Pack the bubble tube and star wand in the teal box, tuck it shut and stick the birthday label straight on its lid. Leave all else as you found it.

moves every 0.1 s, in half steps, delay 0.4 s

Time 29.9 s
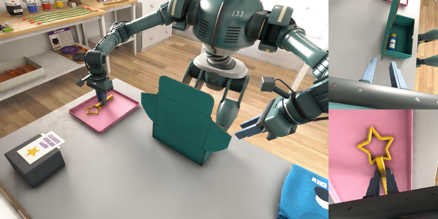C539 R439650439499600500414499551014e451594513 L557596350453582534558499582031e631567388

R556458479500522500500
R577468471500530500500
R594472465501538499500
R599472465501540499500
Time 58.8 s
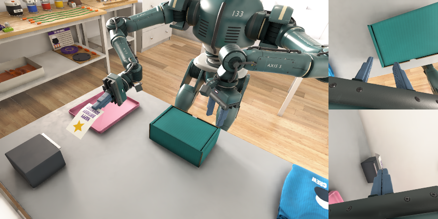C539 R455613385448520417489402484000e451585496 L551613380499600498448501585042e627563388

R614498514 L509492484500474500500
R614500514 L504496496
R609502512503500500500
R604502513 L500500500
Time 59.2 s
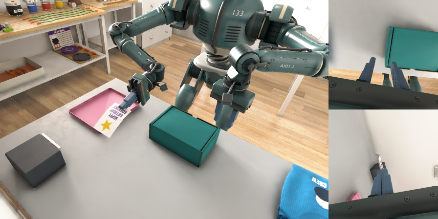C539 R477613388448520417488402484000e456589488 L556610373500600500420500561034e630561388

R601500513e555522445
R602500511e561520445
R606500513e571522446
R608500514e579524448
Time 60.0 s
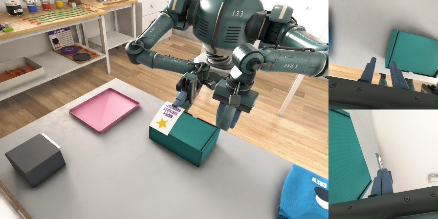C539 R522613394448520417488402483000e480600465 L556610372500600500418500557034e630561388

hold
hold
hold
hold
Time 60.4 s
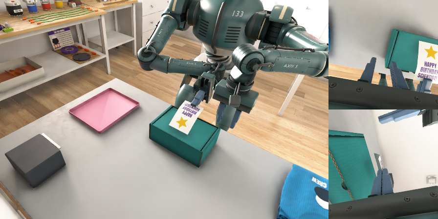C539 R533613395448520417488402483000e490602461 L556610372500600500418500557034e630561388

R499500499
hold
R497498500
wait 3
R500512500 L472510506
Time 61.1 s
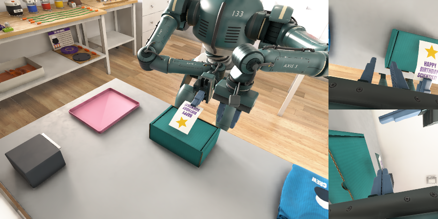C539 R533613395448521417488402483000e489602461 L556610372500600500418500557034e630561388

R501522501 L441522513
R501530501 L416530519e424506499
R503530503 L410532520e417506504
R503530503 L409530521
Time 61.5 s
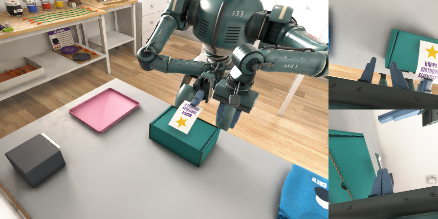C539 R533613395448520417488402483000e489602461 L556610372500600500418500557034e629561388

R504530504 L409534521
R504528504 L417534518
R504526507 L434536515
R504524507 L459538508
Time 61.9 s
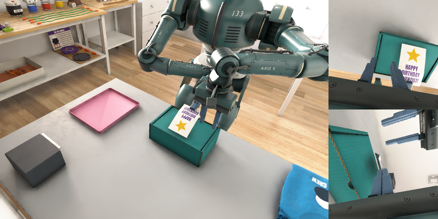C539 R533619396448520417488402483000e490605463 L539616376500600500418500557034e611563389

R503522506 L479540505
R503512503 L494538500
L500534500
R500500500 L500520500
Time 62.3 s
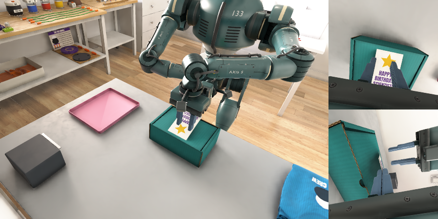C539 R534625397448520417488402483000e491607464 L523623380500600500418500557034e597567392

L500506500
hold
hold
L500502500
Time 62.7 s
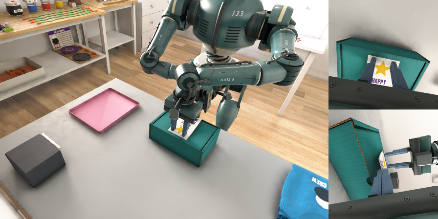C539 R534627397448520417488402483000e492608464 L522631380500600500418500557034e596571393

L500504500
L500506500
L500508500
hold
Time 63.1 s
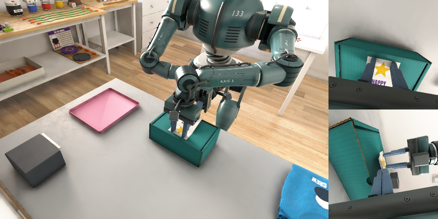C539 R534627397448520417488402483000e492608464 L521631380500600500418500557034e596571393

hold
R500498500500500500511
R501494501
R504492504
R509494511501498499500
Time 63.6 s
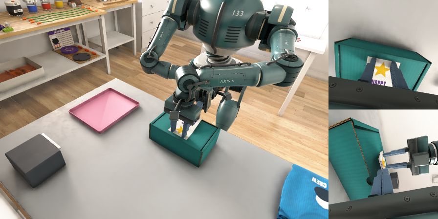C539 R534627397448520417488402483000e492608464 L521631380499600500418500557034e596571393

R516496521503490494500
R521500528504482493500e478496509
R524504533505474489500e466494515
R526506536505470486500
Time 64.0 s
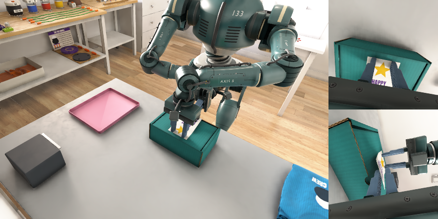C539 R535626398449521417488402483011e492608464 L521631380499600500418499557034e596571392

R524514533505466483500
R518524525505466483500
R509536511505468483500
R501546501505472483500
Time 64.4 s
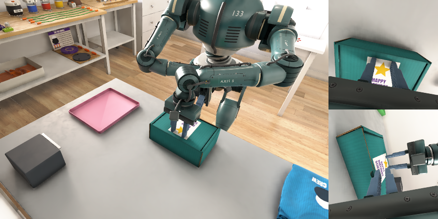C539 R540626405465527410484404477011e486607467 L521631380499600500418499557034e596571392

R496542493505482486500
R493530490507490490500e476488513
R491516489
R490506488501498499500
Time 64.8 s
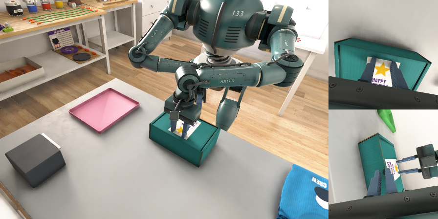C539 R542633408490533406478407469011e475606475 L521631380499600500418499557034e596571392

hold
hold
hold
L504508507
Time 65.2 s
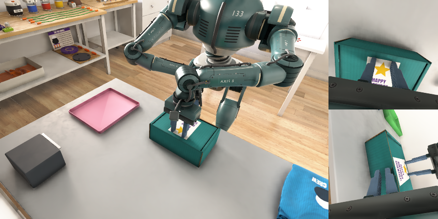C539 R541637406496536407476409466011e472605477 L521631380499600500418499557034e596571392

L513508518
L522510529
L526510533
L525510535
L525512535
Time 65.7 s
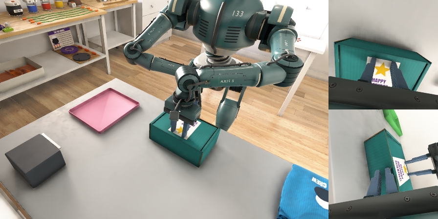C539 R540637406496536407476409466011e472604477 L522631381499600500418499557034e598571392

L525512535
L526512536
L526510536
L526510536
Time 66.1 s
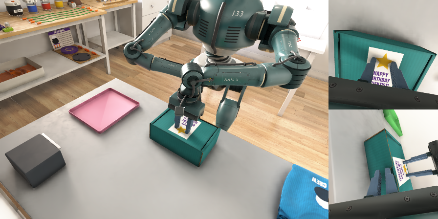C539 R541637406496536407476409466011e472604477 L526631387498600499418499557034e603572391

L525510535
L525510535
L522510529
hold
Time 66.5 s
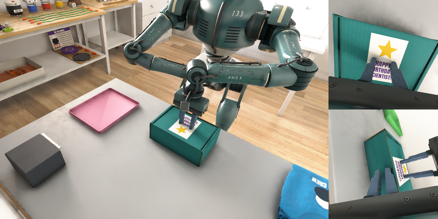C539 R541637406496536407476409466011e472604477 L530631393498600499418499557034e608572390

L506508508
hold
hold
hold
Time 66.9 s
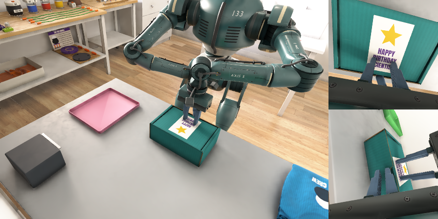C539 R541637406496536407476409466011e472604477 L534632398498600499418499557034e610573389

R484500523500500500503 L504482501
R466498548500500500511 L507456498503502497505
R447498568e445482561 L514434488
R430498571500500500510e436472577 L525432477500500500508
R418500569e433464591 L539436465
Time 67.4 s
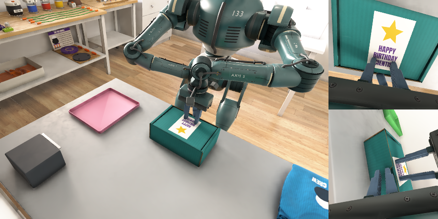C539 R539637407496536407476409466014e471604478 L535631399499600500418500557034e610572389

R418500560500500500509e440460598 L547440459500500500508
R424500554e450456596 L552442453
R436500544e466462583 L551446455501500499506
R461500527e482476551 L548450458
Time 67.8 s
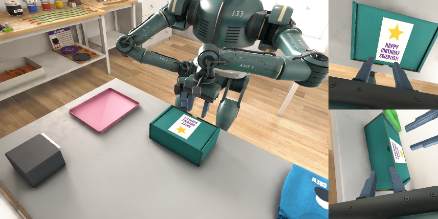C539 R526637422496536407476409466032e458599494 L540617394499600500418500557046e615566388

R485502510 L540456464
L523474478
hold
R500500500 L500500500
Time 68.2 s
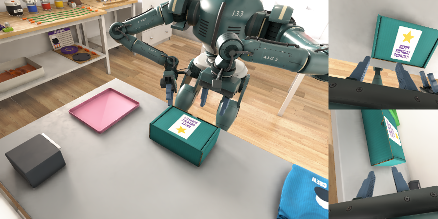C539 R512637431496536407476409465040e450592510 L550606385500600501418500557060e626561388

hold
hold
hold
hold
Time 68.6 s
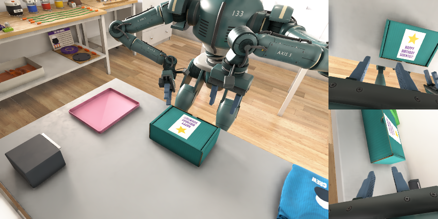C539 R512637431496536407476409465040e450592511 L553602382500600501418500557060e628559388

hold
hold
hold
hold
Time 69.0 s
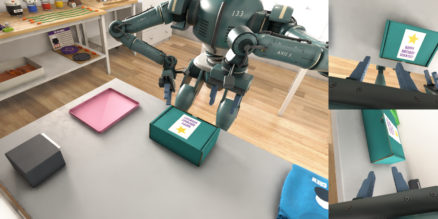C539 R512637431496536407476409465040e450592511 L553602382500600500418500557060e628559388

hold
hold
hold
hold
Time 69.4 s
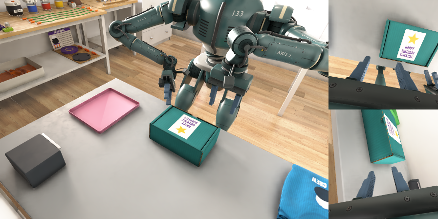C539 R512637431496536407476409465040e450592511 L553602382500600500418500557060e628559388

done
